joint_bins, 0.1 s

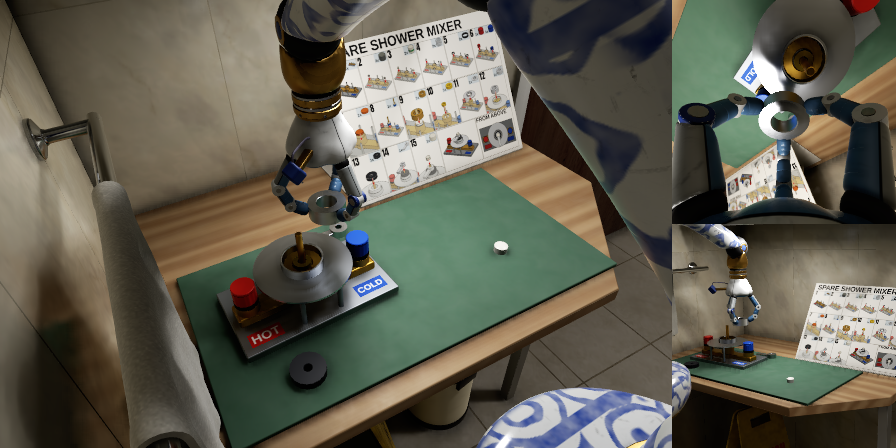R joints -30 37 -32 89 21 60 -20, 567 73 156, 1 -1 -100, 98 22 1, 49, tips 0 -33 138, 29 16 137, -28 16 137. Torso joints 526. Camera 76 300 566, 69 -34 -64, -48 -87 -6

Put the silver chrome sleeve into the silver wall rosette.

123 127 129 128 127 128 134 61 128 128 128 128 128 128 128 128 128 128
